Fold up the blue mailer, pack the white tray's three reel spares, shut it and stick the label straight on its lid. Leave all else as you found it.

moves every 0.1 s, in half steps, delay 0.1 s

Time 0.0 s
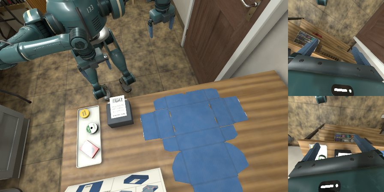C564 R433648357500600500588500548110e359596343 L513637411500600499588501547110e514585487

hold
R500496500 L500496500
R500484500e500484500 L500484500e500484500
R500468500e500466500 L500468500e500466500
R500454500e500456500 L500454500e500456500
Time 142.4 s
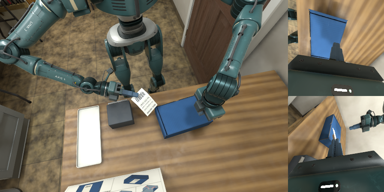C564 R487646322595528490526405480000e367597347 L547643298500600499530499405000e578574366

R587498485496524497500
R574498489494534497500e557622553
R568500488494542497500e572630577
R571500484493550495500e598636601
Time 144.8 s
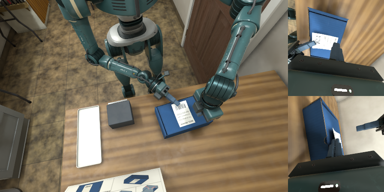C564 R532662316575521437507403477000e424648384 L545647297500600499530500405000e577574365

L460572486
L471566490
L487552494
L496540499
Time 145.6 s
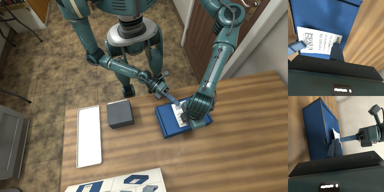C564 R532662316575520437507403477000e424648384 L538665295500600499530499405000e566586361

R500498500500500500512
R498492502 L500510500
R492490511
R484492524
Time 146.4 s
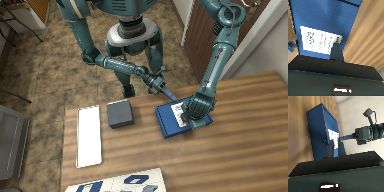C564 R528658321575520437507403477012e418648385 L538665295500600500530500405000e566586361

R470452471490470497500e422464396 L492480525
R465446461486454496500e404432355 L487492545
R461442452487448494500 L491512535
R457440447489450494528 L496526514
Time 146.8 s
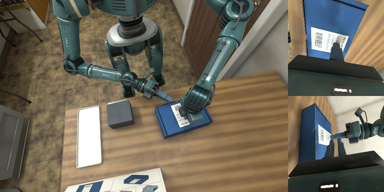C564 R521647315589514457509401488012e402640365 L536662301500600499530499405000e571583362

R457440447491460495500 L499522504502500500500
R457440447493468495500 L500508502
R455448449497478495500 L500494502
R451456446501492496500 L499482506
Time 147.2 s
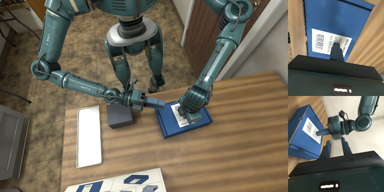C564 R512634304598508483507400497037e389617341 L536665302500600500530500405000e572584363

R445476449504508499500 L493480523
R439496451510524499500 L488490543
R438514454514540500500 L491512535
R439528459518552503500 L496526516
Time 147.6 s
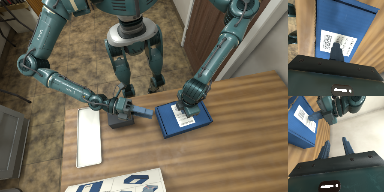C564 R499631293596508473506401490040e382609340 L534663308500600500530500405000e575582365

R441534461522564503500 L497522504
R441534461524574503500
R437536460525584506500e562612604 L500496500
R433536460527592506500e598604589 L499482504e504484501
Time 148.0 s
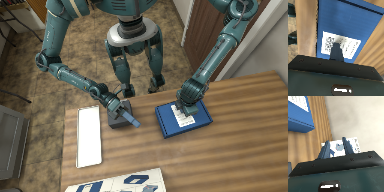C564 R486638284571519433499404472040e381625358 L534665309500600500530500405000e576584365

R431532462528596504500e627590571 L493480521e513478506
R434524468526592504500e641564545 L488490543
R446518480520568503500e613538529 L491510535
R460512486510540501500e573522523 L496526516
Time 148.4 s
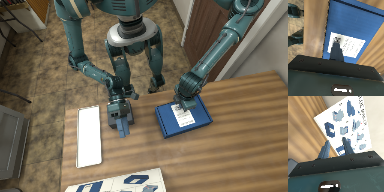C564 R471644276515538409478411460040e405643373 L532663315500600500530500405000e579580367

R477510493504518501500e538510516 L497524506
R492502497502506500500e515504506 L498510502
R500500500e506500501 L500508500
hold
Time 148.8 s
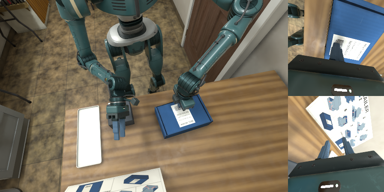C564 R467646275504541409474412460040e415646376 L532666316500600499530499405000e579582367

hold
hold
L500498500
R500500498 L500488500
L502470500
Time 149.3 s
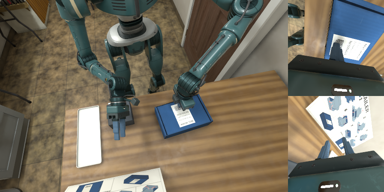C564 R467646275504541409474412459040e415646376 L532665316500600500530500405000e579582367

L508454503500500500540
L515436508
L523422511
L535422523
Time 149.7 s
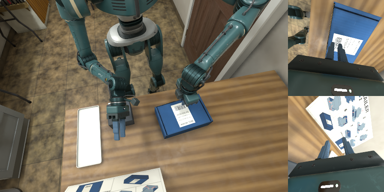C564 R467646274504541409473412460040e415646376 L534653317500600500530500405017e582577369

L548426533
L549438538e544460547
L545448535
L534462527502498500500
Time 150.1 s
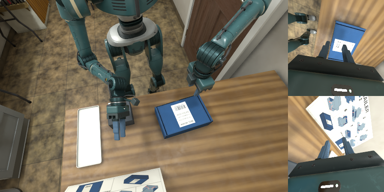C564 R467646274504541409474412460040e415646376 L545638324500600499530499405040e592568378

L526474518
L515486510
hold
hold
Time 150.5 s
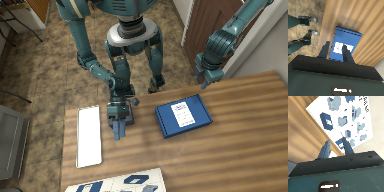C564 R467646274504541409474412460040e415646376 L549633328500600500531500405040e597565385

hold
hold
hold
hold
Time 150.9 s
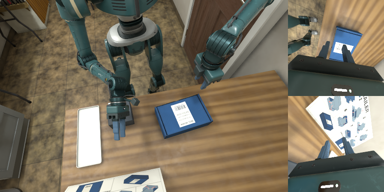C564 R467646274504541409474412460040e415646376 L549633328500600500531500405040e597564385

hold
hold
hold
hold
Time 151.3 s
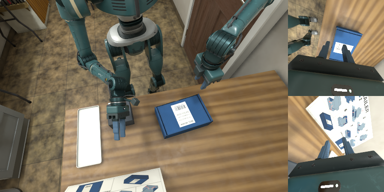C564 R467646274504541409474412460040e415646376 L549633328500600500531500405040e597564385

done
